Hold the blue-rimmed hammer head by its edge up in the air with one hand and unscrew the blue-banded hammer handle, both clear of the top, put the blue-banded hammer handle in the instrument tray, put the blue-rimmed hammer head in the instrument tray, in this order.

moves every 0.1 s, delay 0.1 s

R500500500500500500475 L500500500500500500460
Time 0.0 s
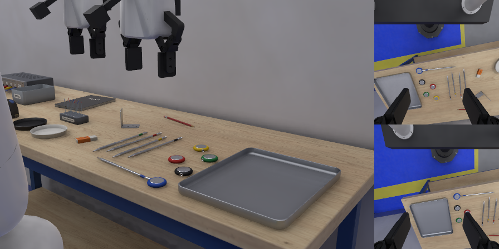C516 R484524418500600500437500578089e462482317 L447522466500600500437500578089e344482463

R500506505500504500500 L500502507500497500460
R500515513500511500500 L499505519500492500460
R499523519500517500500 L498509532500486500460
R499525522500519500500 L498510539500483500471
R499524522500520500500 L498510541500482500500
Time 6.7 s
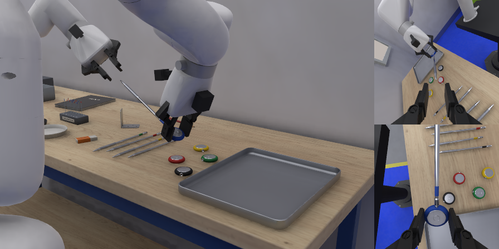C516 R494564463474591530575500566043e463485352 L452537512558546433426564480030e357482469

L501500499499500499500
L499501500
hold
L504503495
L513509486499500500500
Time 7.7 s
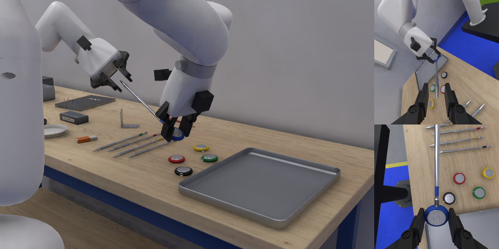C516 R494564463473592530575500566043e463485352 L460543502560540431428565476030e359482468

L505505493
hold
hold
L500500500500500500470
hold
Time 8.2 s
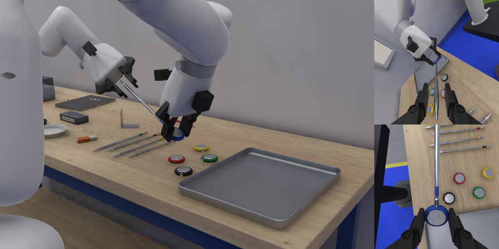C516 R494564463473591530575500566043e463485352 L463546498560540431428565475030e359482468

hold
hold
hold
hold
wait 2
L500500500485490516500
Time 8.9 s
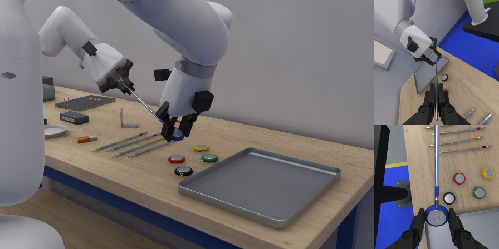C516 R494564463473591530575500566043e463485352 L463546498560540431428565475006e359482468

L500500500471481532500
L500500500462475542500
L500500500462476542500
R500499500501501500500 L500500500462475542500
L500500500461475543500
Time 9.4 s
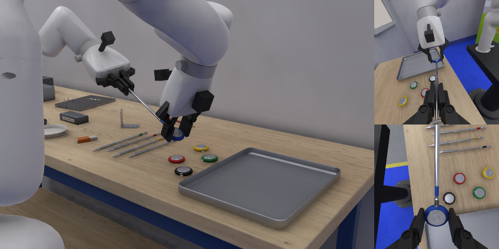C516 R494564463473591530575500566043e463485352 L463546498560540431422509438007e359482468

L500500500462475542500
L500500501462475542500
L500500500462475542500
L500500500462475542500
L500500500462475542500
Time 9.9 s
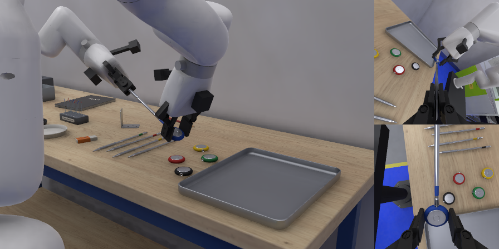C516 R494564463474591531575499566043e463484351 L463546499560540431477425438007e360482468

L500500500462475543500
L500500500462475543500
L500500500462476542500
L500500500462475542500
L500500500462475543500
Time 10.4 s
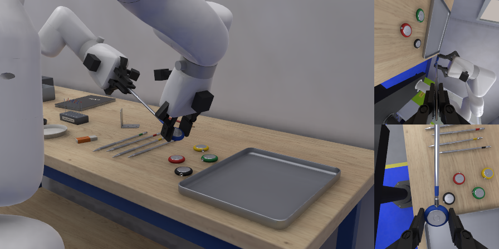C516 R494564463473591531575499566043e463484351 L463546499560540431554416499007e360482468

L500500500462475542500
L500500500462475542500
L500500500462476542500
R500500500 L500500500462475543500
L500500500461475543500
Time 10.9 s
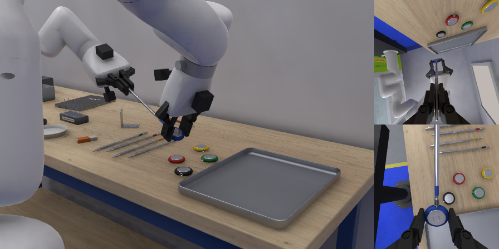C516 R494564463474591531575499566043e463484351 L463546499560540431578490562007e359482468

L500500500462475542500
L500500500462475542500
L500500500462476542500
L500500500462475543500
L500500500462475543500
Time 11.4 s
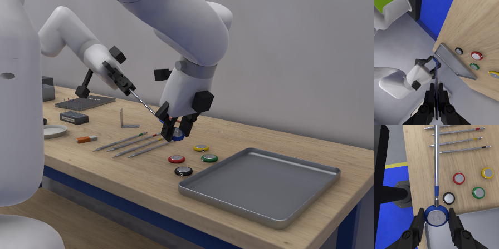C516 R494564463474591531575499566043e463484351 L463546499560540431524574563007e360482468

L500500500462475542500
L500500501464477539500
L500500500476484526500
L500500500490493512500
hold
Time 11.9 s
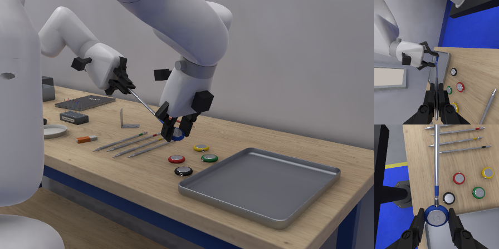C516 R494564463474591531576499565043e463484351 L463546499560539430452588508007e360482468

L500500500
hold
L500500500500500500515
hold
hold
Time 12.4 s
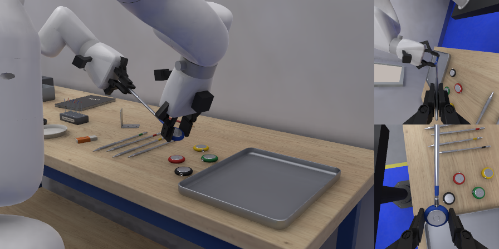C516 R494564463474591531576499565043e463484351 L463546499560539431450587506010e360482468

hold
L500500500508505491500
L500500500521514476500
L500500500533521463500
L500500500538524458500
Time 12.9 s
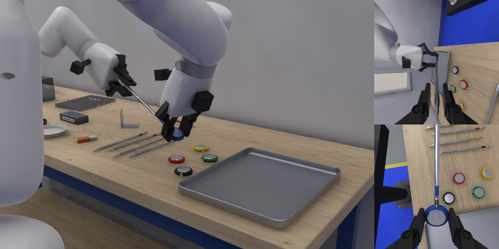C516 R494564463474591531576500565043e463484351 L463546499560539430470592526022e360482468

L500500500538524458500
L500500500538524458500
L500500500538524458500
L500500500538524458500
L500500500538525458500
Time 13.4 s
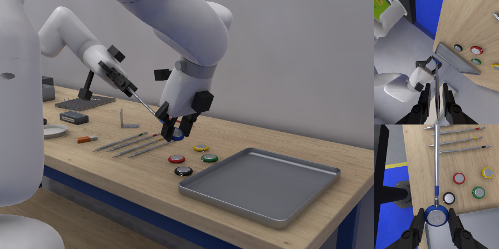C516 R494564463474591531576500565043e463484351 L463546499560539431548551571022e360482468

L500500500539525457500
L500500500539525457500
L500500500539524457500
L500500500538524458500
L500500499538525458500
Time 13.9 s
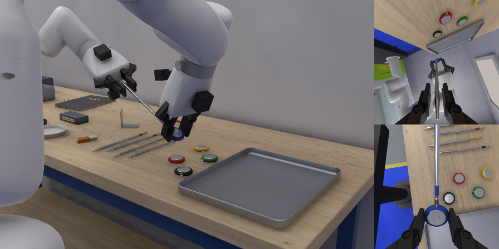C516 R494564463474591531576500565043e463484351 L463546499561540431579459546022e360482468

L500500500538525458500
L500500500538525458500
L500500500538524458500
L500500500538524457500
L500500500538525457500
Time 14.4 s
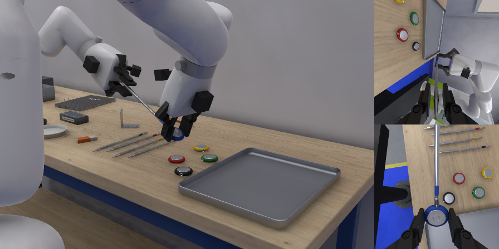C516 R494564463474591531576500565043e463484351 L463546498560540431532409475022e360482468

L500500501539525457500
L500500500538524458500
L500500499538524458500
L500500500538525458500
L500500500538525458500
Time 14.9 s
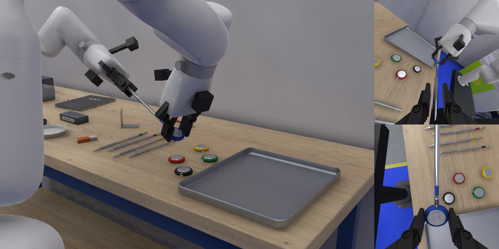C516 R494564463474591531576500565043e463484351 L463546499560540431453448429022e359482468

L500500500538525458500
L500501500538524457500
L500500500538524457500
L500500500539525457500
L500499500531520466500
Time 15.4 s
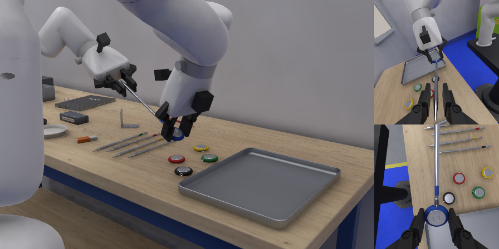C516 R494564463474591531576500565043e463484351 L463546499561539431421539453022e360482468

L500500500517511482500
hold
hold
L500500500500500500478
hold
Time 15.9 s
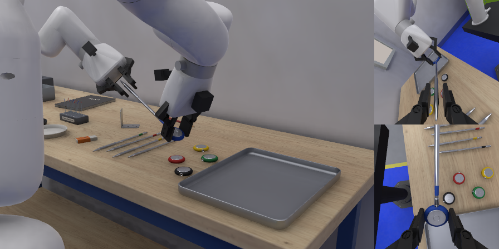C516 R494564463474591531576500565043e463484351 L463546499560540431428565475022e360482468

hold
hold
hold
hold
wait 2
L500500500486491516500
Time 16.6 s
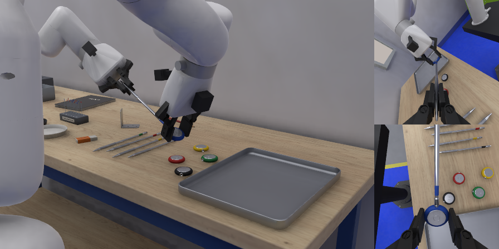C516 R494564463474591531576500565043e463484351 L463546499560540431428565475007e360482468

L500500500471482532500
L500500500463476541500
L500500500462475542500
L500499500462475542500
L500500501462475542500
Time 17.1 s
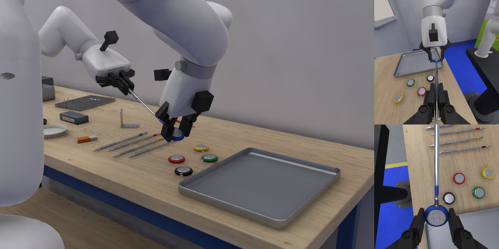C516 R494564463474591531575499566043e463484351 L463546499560540431425499434007e360482468

L500500500462475542500
L500500500462475542500
L499500500462475542500
L500499500462475543500
L500500500461475543500
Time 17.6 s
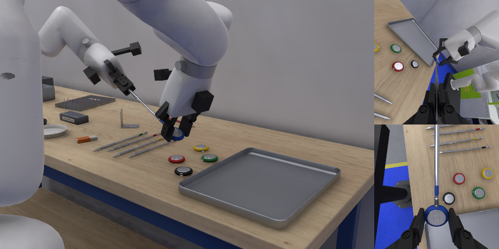C516 R494564463474591531575499566043e463484351 L463546499560540431485420442007e360482468

L500500500462475542500
R501500500499501500500 L500500500462475542500
R500500500 L499499500462475543500
L500499500462475543500
L499500500462476542500
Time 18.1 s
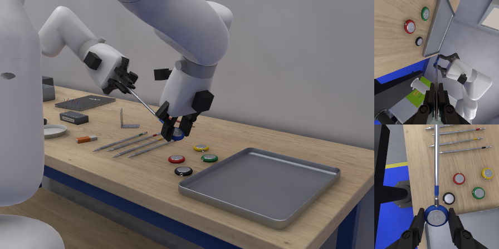C516 R494564463473591531575500566043e463484352 L463546499560540431560421507007e360482468

L500500501462475542500
L500500501461475543500
L500499501462475542500
L500499501462475542500
L499499500462476542500
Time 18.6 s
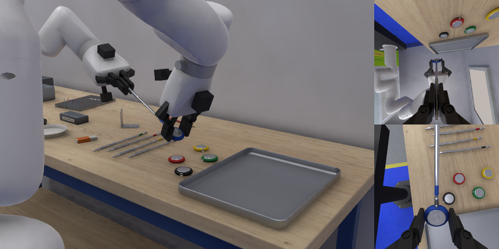C516 R494564463473591531576500566043e463484352 L463546499560540431576500566007e360482468

L499499501462475543500
L499500501462475542500
L500500501462475542500
L500500501461475542500
L500499501462475542500
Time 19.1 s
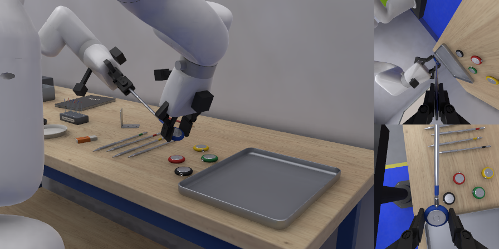C516 R494564463474591531576500565043e463484352 L463546499560540431516579559007e360482468

L499499501462475543500
L499500501464477540500
L499500501476484526500
L500500501489493512500
hold
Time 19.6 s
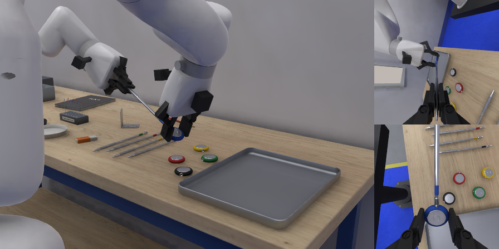C516 R494564463474591531576500565043e463485352 L463546499560539431451587507007e360482468

hold
hold
L500500500501500499515
L500500499503501497500
L500500499515509484500
